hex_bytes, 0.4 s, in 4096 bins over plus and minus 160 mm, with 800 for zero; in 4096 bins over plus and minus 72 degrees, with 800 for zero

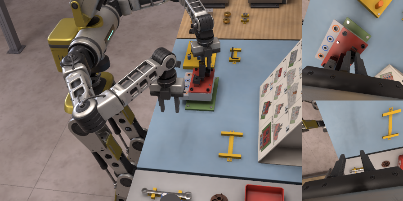R -48 938 1047, 0 100 0, 98 0 -21, 40. L 108 1017 1377, 0 100 1, 99 0 17, 12. Base. Camera 2017, -8 65 76, 99 12 0

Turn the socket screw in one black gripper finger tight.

800800800800800800A237E28328007F57FFD6EFFF800800800
